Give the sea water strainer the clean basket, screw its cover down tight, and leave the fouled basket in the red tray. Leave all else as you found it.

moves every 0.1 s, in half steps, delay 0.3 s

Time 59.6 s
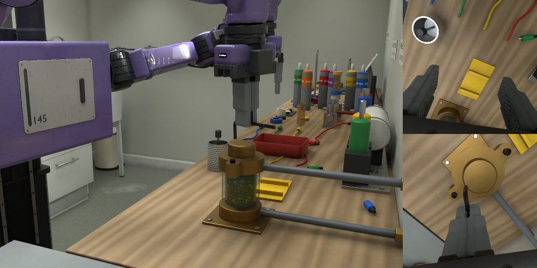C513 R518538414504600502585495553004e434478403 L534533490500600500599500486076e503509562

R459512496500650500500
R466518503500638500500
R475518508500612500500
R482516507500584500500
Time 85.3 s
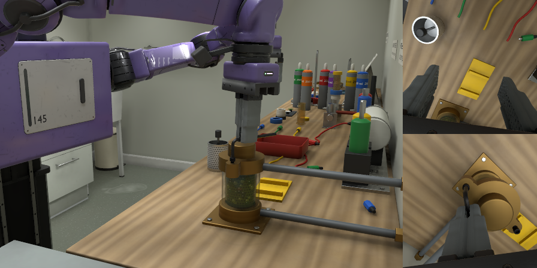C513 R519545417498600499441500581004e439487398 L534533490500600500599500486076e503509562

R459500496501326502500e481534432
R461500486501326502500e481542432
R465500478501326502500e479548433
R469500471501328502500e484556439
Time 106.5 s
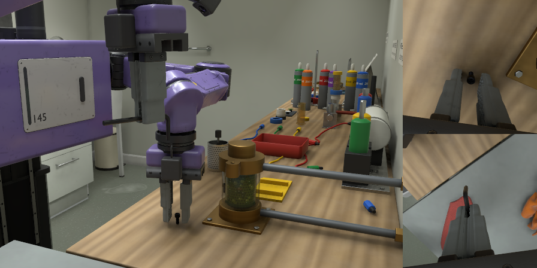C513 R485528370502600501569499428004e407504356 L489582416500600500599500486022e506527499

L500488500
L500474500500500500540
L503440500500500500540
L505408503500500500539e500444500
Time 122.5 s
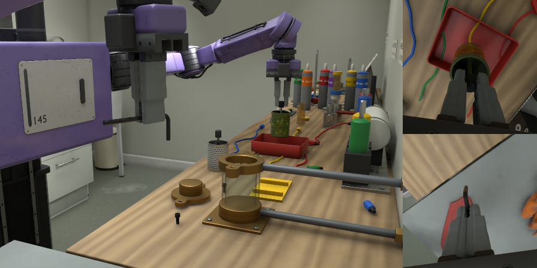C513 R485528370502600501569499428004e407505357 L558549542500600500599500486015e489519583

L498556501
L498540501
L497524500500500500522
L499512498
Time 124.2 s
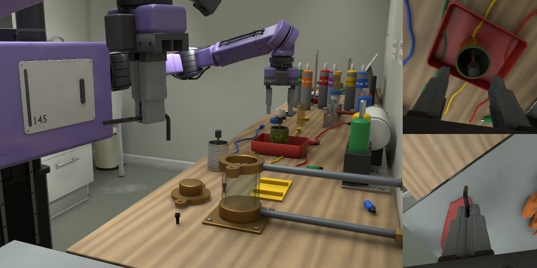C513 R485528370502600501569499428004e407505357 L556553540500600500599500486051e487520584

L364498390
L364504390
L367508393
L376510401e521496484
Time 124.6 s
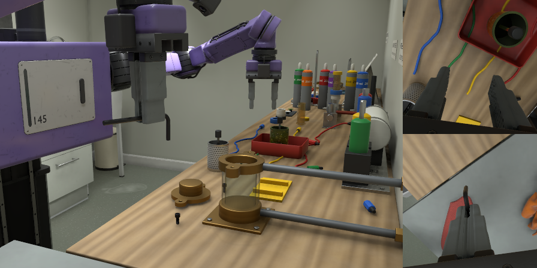C513 R485528370502600501569499428004e407505357 L540549527501600501599499486051e486519585

L390510410e527498479
L413510430
L437508449
L462506469
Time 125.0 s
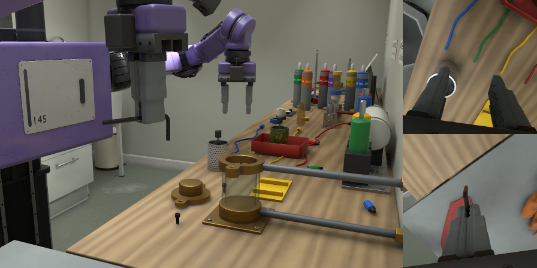C513 R485528370502600501569499428004e407505357 L521550511501600501599499486051e487518584

hold
L492500494498500501500
hold
hold
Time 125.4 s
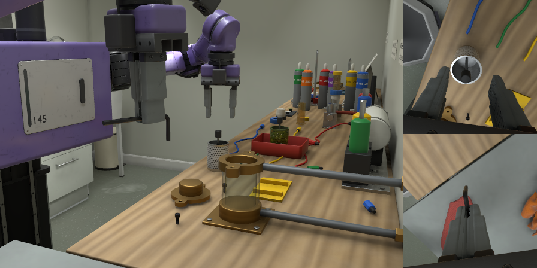C513 R485528370502600501569499428004e407505357 L511551503500600501599500486051e490518581

hold
L499508496500500500483
L498518491
L498536486
L498550483
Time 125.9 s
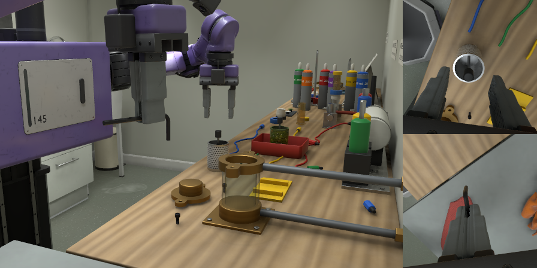C513 R485528370502600501569499428004e407505357 L511551503500600500599500486051e490518581

L500554484
L499550490
L500536494
L499522498
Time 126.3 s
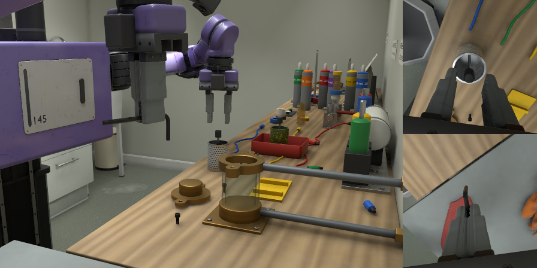C513 R485528370502600501569499428004e407505357 L511555501500600500599500486034e491519580

hold
hold
hold
L500500500498500501466
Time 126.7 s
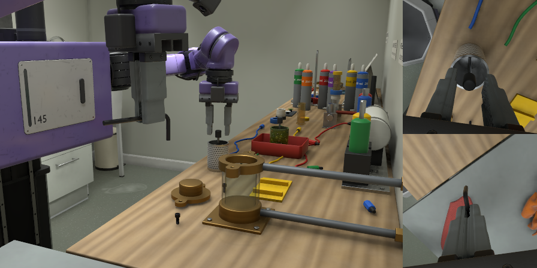C513 R485528370502600501569499428004e407505357 L511561500500600500599500486034e491520580

hold
L500500500
hold
hold
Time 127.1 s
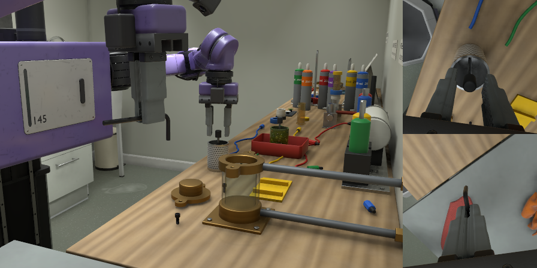C513 R485528370502600501569499428004e407505357 L511562500500600500599500486025e491520580

hold
L500494500
L499484498
L501468492
L503448479
L504430456
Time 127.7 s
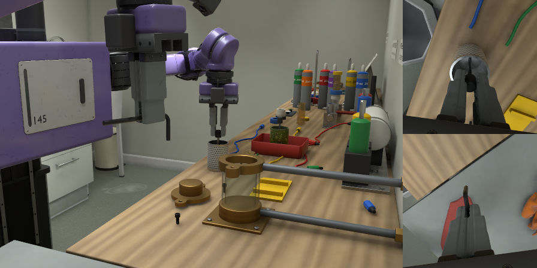C513 R485528370502600501569499428004e407505357 L511561500499600500599501486015e491520581

L506414431
L509404404e566452402
L512398383e568442383
L513398369e562436367
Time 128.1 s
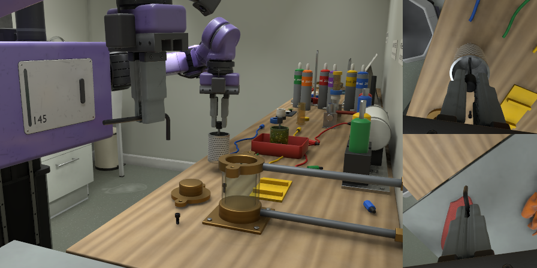C513 R485528370502600501569499428004e407505357 L511554496499600500599501486015e494518578

L512400362e548430360
L511410355499500498500e536432352
L513422348e523438347
L515444338e514452339
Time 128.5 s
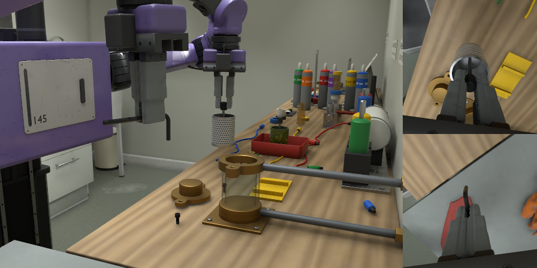C513 R485528370502600501569499428004e407505357 L513539480499600500599501486015e504510562

L517464331e503466333
L517486331e494484332
L515500338e485498340
L512512362
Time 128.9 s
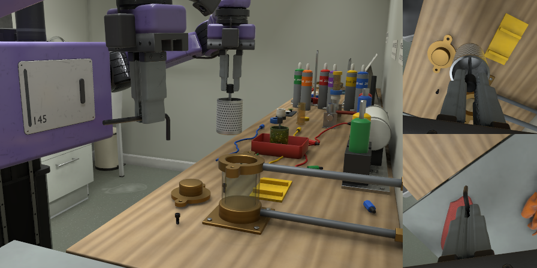C513 R485528370502600501569499428004e407505357 L515527457499600500599501486015e508500539

L510518390
L508520424
L506518452
L505512475
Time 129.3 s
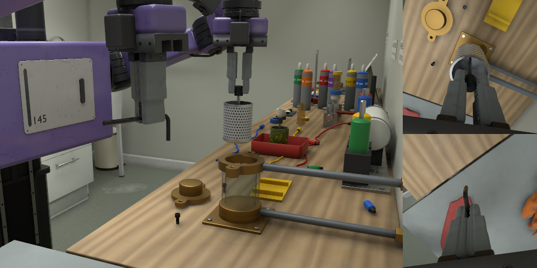C513 R485528369502600501569499428004e407505357 L517527433499600500599501486015e507498515

hold
hold
hold
hold
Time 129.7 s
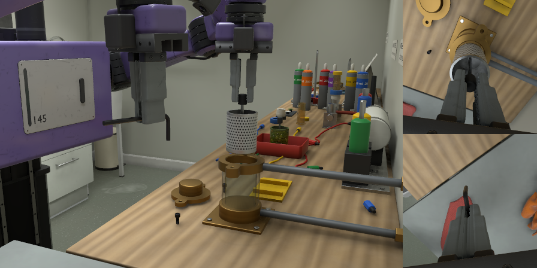C513 R485528370502600501569499428004e407505357 L518529425500600500599500486015e505499505

L500502500
L500506500
L500514500
L501524502
L501538502e511530504
L500554500
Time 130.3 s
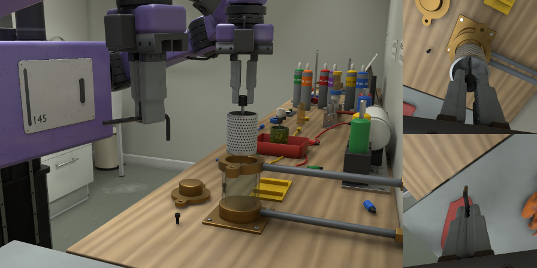C513 R485528370502600501569499428004e407505357 L518530425500600499599500486015e504500504

L500570500
L500582500
L500586500
L500584500e514554509
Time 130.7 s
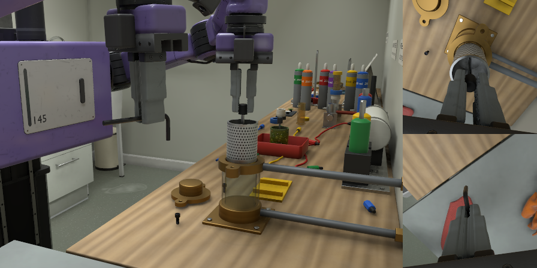C513 R485528370502600501569499428004e407505357 L518535425500600499599500486015e506503505

L500570500
L500552500
L500534500
L498520501
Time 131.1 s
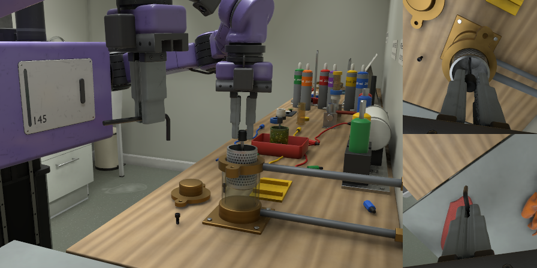C513 R485528370502600501569499428004e407505357 L519547425500600500599500486015e508510507

hold
hold
hold
hold
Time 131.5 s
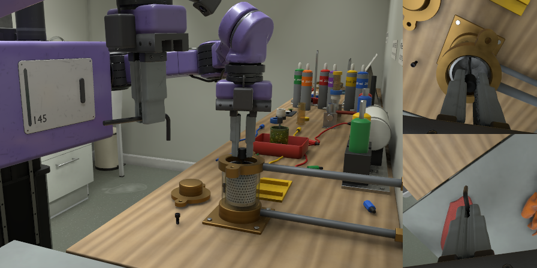C513 R485528370502600501569499428004e407505357 L519554425500600499599500486015e509515507

L500502500500500500519
hold
hold
hold
